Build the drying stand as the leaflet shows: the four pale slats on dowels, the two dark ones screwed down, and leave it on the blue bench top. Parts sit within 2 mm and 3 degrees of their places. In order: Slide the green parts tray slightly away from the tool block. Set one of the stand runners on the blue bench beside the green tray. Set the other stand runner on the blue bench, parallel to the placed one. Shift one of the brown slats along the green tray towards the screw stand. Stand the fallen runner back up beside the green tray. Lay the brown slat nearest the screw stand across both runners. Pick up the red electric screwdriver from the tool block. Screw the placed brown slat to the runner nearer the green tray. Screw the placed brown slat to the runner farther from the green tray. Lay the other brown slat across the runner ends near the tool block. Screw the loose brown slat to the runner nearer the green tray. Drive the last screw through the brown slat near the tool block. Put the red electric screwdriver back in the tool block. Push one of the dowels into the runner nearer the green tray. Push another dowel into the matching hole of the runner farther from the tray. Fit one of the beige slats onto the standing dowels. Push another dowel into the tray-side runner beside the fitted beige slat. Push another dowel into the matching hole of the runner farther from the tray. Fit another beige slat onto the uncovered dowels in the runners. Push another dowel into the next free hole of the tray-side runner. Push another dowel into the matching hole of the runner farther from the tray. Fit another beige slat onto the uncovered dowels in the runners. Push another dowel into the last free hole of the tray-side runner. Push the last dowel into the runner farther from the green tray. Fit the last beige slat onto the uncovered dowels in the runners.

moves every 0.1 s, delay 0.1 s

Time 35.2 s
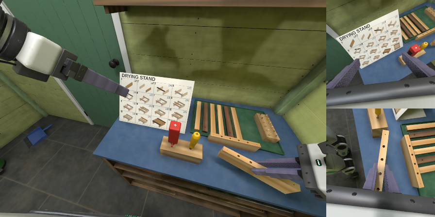C545 R581611277457587525551500586020e630511201 L461546320537577552581500442128e371527264 E505545

R486525480500481501500
R492533488500487501500
R496535494500493500500
R498522498
R500507499
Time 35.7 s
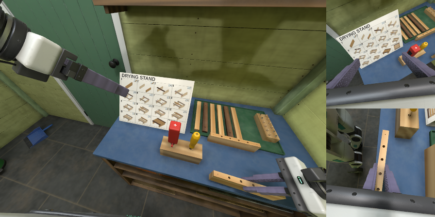C545 R576625269452586514529500596020e634521207 L461546320537577552581500442128e371527264 E505545

hold
hold
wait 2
R500499501
hold
R500499501
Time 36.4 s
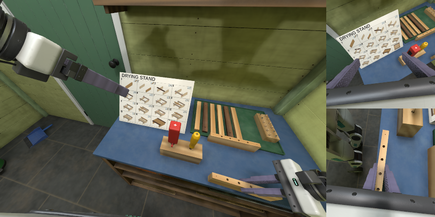C545 R576627269452587514528500596020e635522207 L461546320537577552581500442128e371527264 E505545

hold
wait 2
R500504499
R501508499
R501507499
R500505500
